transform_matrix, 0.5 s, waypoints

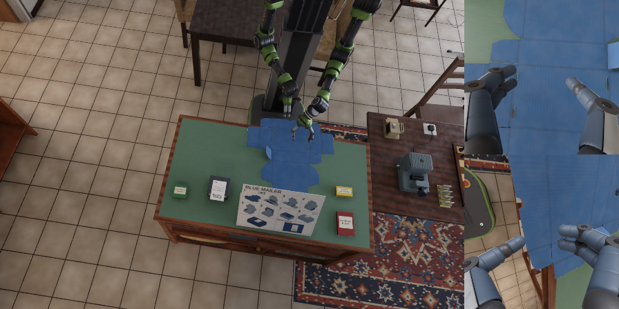R 370 -46 81, 43 11 -90, 90 0 43, 44, tips 0 -31 129, 12 30 131, -12 30 131. L 541 52 95, 57 6 -82, 0 -100 -7, 76, tips 0 47 146, 12 -46 147, -12 -46 147. Base. Camera 1498 -375 1797, -43 1 -90, -9 99 5
right matrix: -0.048 0.903 0.427 0.370 0.994 0.001 0.108 -0.046 0.097 0.429 -0.898 0.081; gripper: 0.044; thumb: 0.000 -0.031 0.129; index: 0.012 0.030 0.131; middle: -0.012 0.030 0.131
left matrix: 0.822 0.002 0.570 0.541 -0.038 -0.998 0.057 0.052 0.569 -0.068 -0.820 0.095; gripper: 0.076; thumb: 0.000 0.047 0.146; index: 0.012 -0.046 0.147; middle: -0.012 -0.046 0.147
base: 0.000 0.000 0.000

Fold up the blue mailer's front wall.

right matrix: -0.048 0.903 0.427 0.369 0.994 0.002 0.107 -0.046 0.096 0.430 -0.898 0.076; gripper: 0.045
left matrix: 0.823 0.010 0.568 0.540 -0.026 -0.998 0.055 0.056 0.567 -0.060 -0.822 0.021
